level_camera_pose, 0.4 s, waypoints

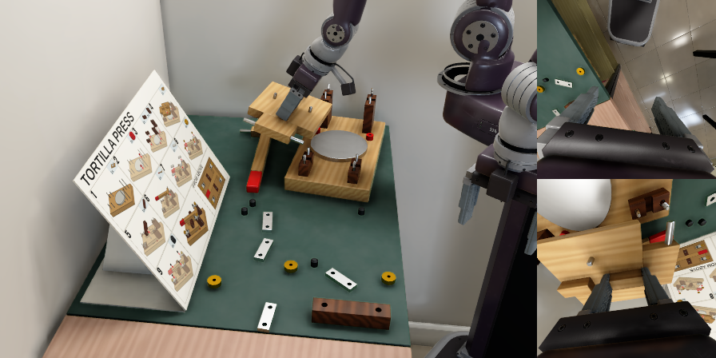R 41 586 1162, -45 88 17, -36 0 -93, 52. L 342 546 676, 0 100 0, 73 0 -68, 94. Base. Camera 1602, 0 56 83, 100 1 0
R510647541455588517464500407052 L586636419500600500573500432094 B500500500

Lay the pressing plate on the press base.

R532641536461591512470500405042
